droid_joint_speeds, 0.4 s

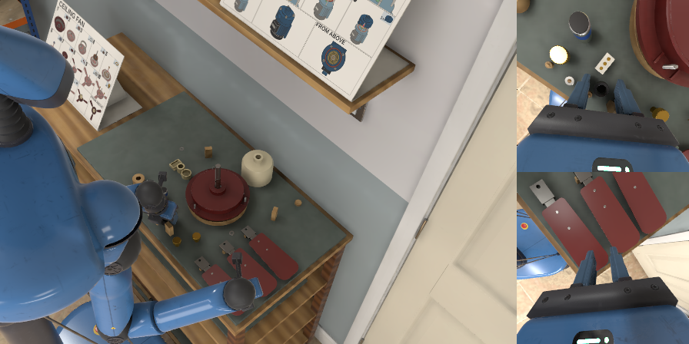R joints 36 -12 130 29 -107 87, 375 -303 888, 38 29 -88, 88 -41 25, 28. L joints -39 -9 119 -19 -102 -116, 373 67 833, 29 17 -94, 50 -87 0, 46. Torso joints 666. Base. Camera -131 -797 2284, 45 44 -78, 75 -66 6

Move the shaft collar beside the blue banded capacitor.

[0.00, 0.00, 0.00, 0.00, 0.00, 0.00, 0.71, 0.00, 0.00, 0.00, 0.00, 0.00, 0.00, 0.99, 0.000, 0.000, 0.000, 0.000]
